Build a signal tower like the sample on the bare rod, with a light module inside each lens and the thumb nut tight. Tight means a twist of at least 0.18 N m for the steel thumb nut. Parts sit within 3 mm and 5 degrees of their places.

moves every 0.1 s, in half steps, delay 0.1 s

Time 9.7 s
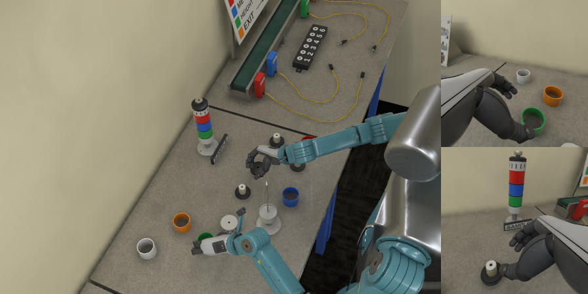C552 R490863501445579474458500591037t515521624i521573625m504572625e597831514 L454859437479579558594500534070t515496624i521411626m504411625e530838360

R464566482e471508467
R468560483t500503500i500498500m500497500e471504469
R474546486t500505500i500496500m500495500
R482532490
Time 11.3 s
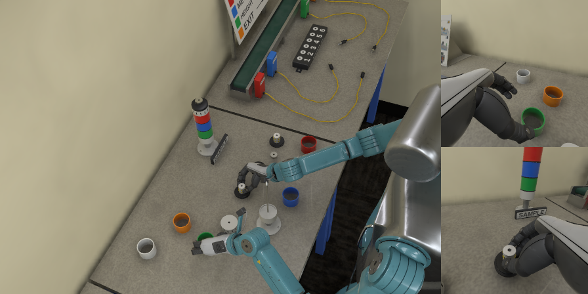C552 R481878496445579474458500591017t516531624i521564625m504562625e589833504 L454859437479579558594500534070t515496624i521411626m504411625e530838360

R503424494500496500500
R506408489500494500500t500509498e496480531
R510398482501490499500e493474534
R513394479501488499500e491472531
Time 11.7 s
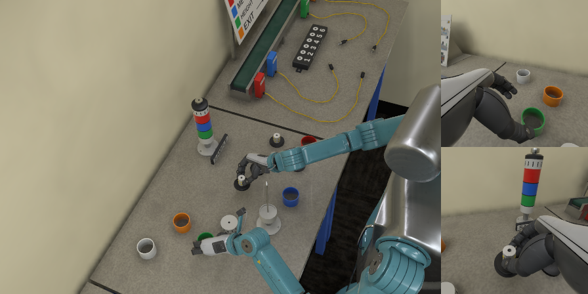C552 R482861495446579472455500589016t516531624i521564625m504561625e589831508 L454859437479579558594500534070t515496624i521411626m504411625e530838360

R515396478500486497500e486472526
R513396476500486497500e479470525
R513396476500486497500e474466522
R513394476501486499500
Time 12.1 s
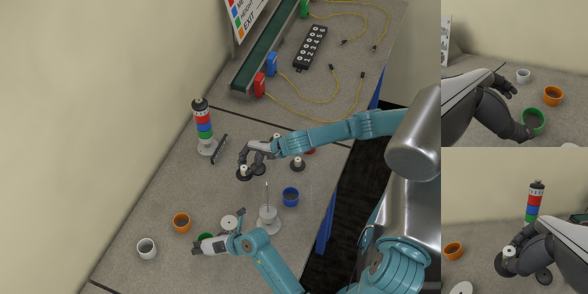C552 R486839490450580468446500584016t516531625i521564625m504561625e586825514 L454859437479579558594500534070t515496624i521411626m504411625e530838360

R515394475501484499500
R516396474500484497500
R518398469500486497500
R525414457501488499500e460460499
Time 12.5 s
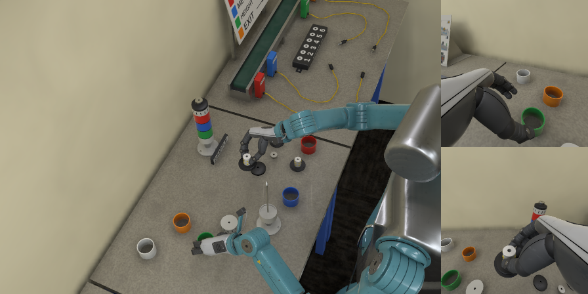C552 R489816484454581463438500578016t516531625i521564625m504561625e580817517 L454859437479579558594500534070t515496624i521411626m504411625e530838360

R539440436501492499500t499510497m500497500e465472489
R549470424500494497500
R551496422
R539518439
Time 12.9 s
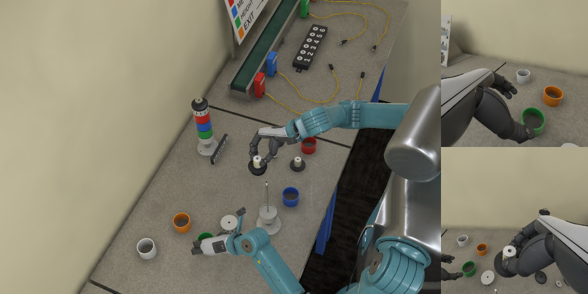C552 R498806470457582462433500574016t515531624i521564625m504561626e573812515 L454859437479579558594500534070t515496624i521411626m504411625e530838360

R521528464500500500500
R509526483
hold
hold
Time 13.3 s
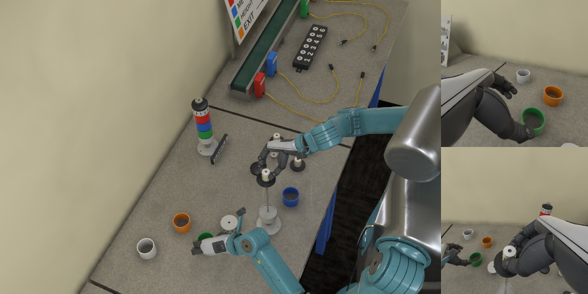C552 R502811463457582462433500574016t515531624i520564625m504561626e572816511 L454859437479579558594500534070t515496624i521411626m504411625e530838360

hold
R500504500503500497500 L496516504
R500510500504500496500 L491536508
R500516500m501496498 L487556515
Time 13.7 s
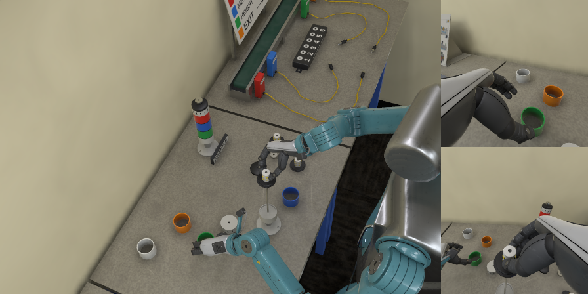C552 R502811463458583463433500574016t515531624i520564625m504561626e572816511 L453862437479579558594500534070t515496624i521411626m504411625e530839360

R500524500 L484568521
R500538500 L484566526
R500552500e525520506 L488558528t500496500i500501500m500503500
R500568500e535526508 L491544525t500494500i500503500m500505500
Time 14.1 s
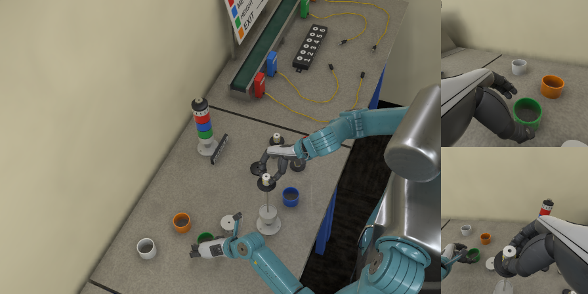C552 R502818463459583463433500574016t515531624i521564625m504561626e575818511 L450875442479579558594500534070t515496624i521411626m504411625e531839366

R500584500e542532507 L492530518t500494500m500505500
R500592500 L497516511t500494500i500503500m500505500
R500592500 Lt500495500i500503500m500505500
R500592500 L500500500t500495500i500504500m500505500
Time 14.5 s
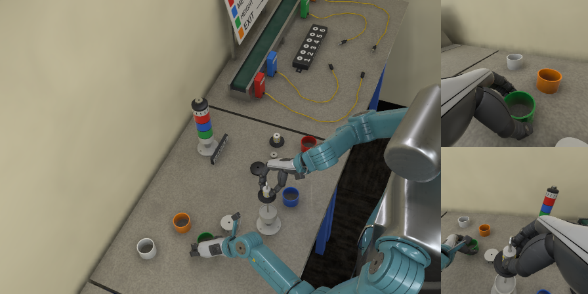C552 R502835463459583463433500574016t515531624i521564625m504561626e583825512 L449881445479579558594500534059t515489624i521414626m504417625e531839371

R501588501e538524497 Lt500496500m500505500
R503576500e528516498 Lt500501500i500504500m500500499
R500560500 Li500504500m500499500
R500540500 Li500504500
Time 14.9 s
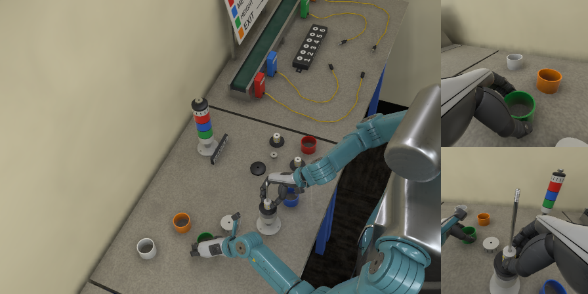C552 R502853463459583463433500574016t515531624i521564625m504561626e591830511 L449881445479579558594500534055t515488624i521418626m504419625e531839371

R500524500t500507498i500496499m500497499 Lt500497500i500500499m500501500
R500512500t500503500i500499500m500499500 Lt500492500i500502500m500503500
Rt500499500i500501500m500501500 Lt500488499i500504499m500504499
Rt500499500i500501500m500502500 Li500506499
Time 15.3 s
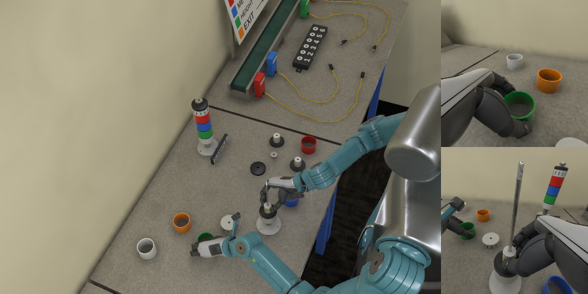C552 R502857463459583463433500574018t515530625i521564625m504561626e593832510 L449881445479579558594500534054t515487624i521418625m504419625e531839371

R500502500t500498500i500502500m500502500 Lt501489499i500508499m500505499
Rt500498500i500503500m500503500
Rt500495500i500506500m500507500
Rt500495500m500507500
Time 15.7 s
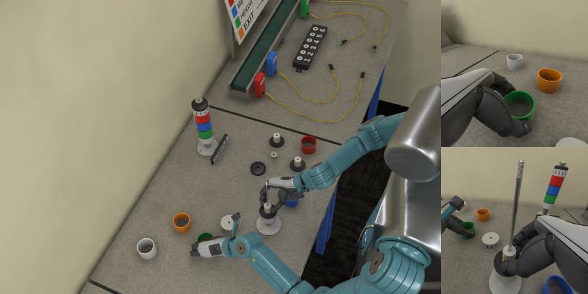C552 R502858463459583463433500574023t515528625i521567625m504564626e593832510 L449881445479579558594500534052t515487624i521419625m504419625e531839371

Ri500502500
hold
hold
hold
R512488510t500497500i500503501m500503500 L500482500
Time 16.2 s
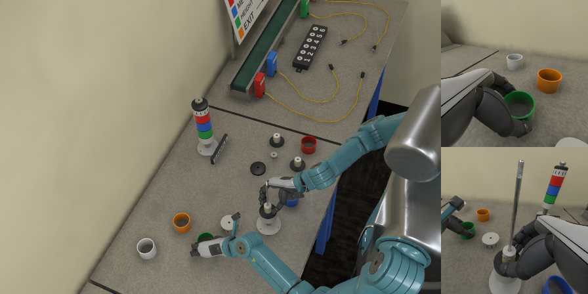C552 R502858463459583463433500574032t515523625i521570625m504570626e593832510 L449881445479579558594500534052t515487624i521419625m504419625e531839371

R525476523i500503501 L503460500500502500500e491496487
R541470544500502500500i500502500 L508434503500504500500e486494480
R552472561500504500500 L515414505500506500500e485492481
R557490578500508500500 L528404509500512500500
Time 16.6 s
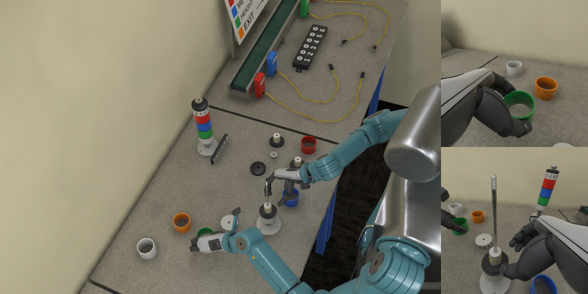C552 R508853470458583463434500575037t515521625i521572626m504573626e597830515 L450870446480579558595500533052t515487624i521419625m504419625e529838369

R554510589501510499500e576474555 L539404513500516500500
R552522594501512499500e579468552 L546404514500518500500
R551522595500514500500e582462546 L546404514499518499500
R552524594500514500500e582458541 L545402516499520499500
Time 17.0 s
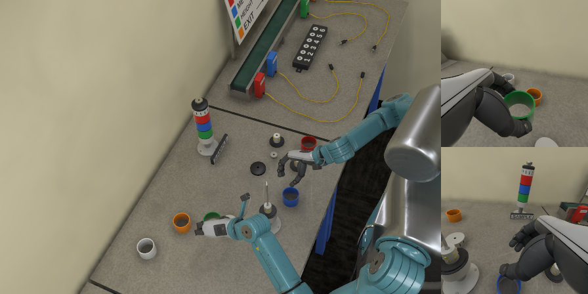C552 R520855489456584467440500580037t515521625i521572625m504573626e613825527 L459850448486579560598500522052t515487624i521419625m504419625e527837365

R552522594500514500500e578454536 L546402517500520500500
R551524595500514500500e571450532 L548404516500518500500
R549524594500514500500 L546404514501518499500
R548522589500512500500 L545404516501520499500
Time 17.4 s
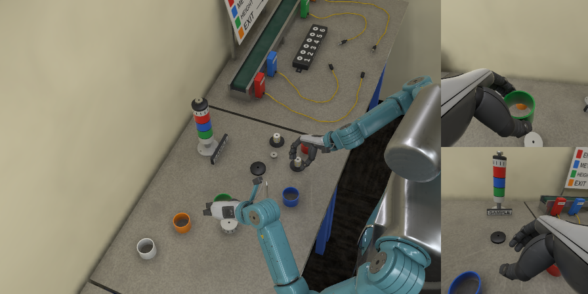C552 R531860509453583472448500586037t515521625i521572625m504573626e630815535 L469829451494579561600500509052t515487624i521419625m504419625e521833367

R544518582501512499500 L548406518500518500500
R533514562501510499500 L557418520499516499500
R523510542500506500500 L567436522499514499500e478472535
R512506522 L574462524500510500500e479476522
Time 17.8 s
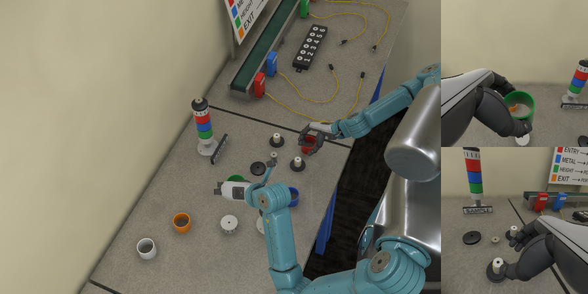C552 R539863524451584475455500589037t515521625i521572625m504573626e640805538 L481811455502579561600500496052t515487624i521419625m504419625e515827374

L577486524e488486517
L574506524e494490511
L566516523e500496508
L543528514
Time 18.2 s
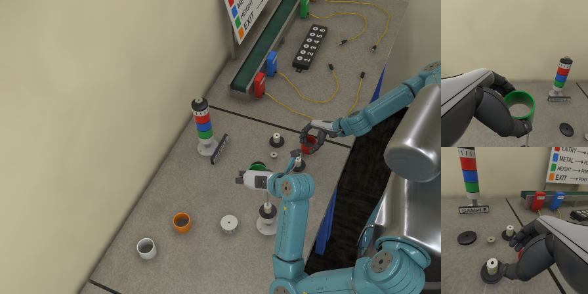C552 R540864526451583476455500590037t515521625i521572625m504573626e641803539 L497809460504579561600501493052t515487624i521419625m504419625e513824378

L520538506
L506548500499502499500
L500558500
L500576500
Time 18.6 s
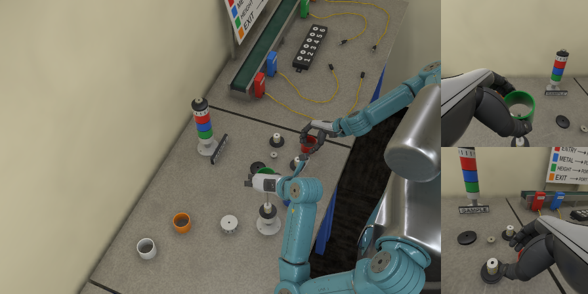C552 R540864526451584476455500590037t515521625i521572625m504573626e641803539 L501817462504579561600500493052t515487624i521419625m504419625e515827376

L500592500
L500604500
L500604500
L501594499
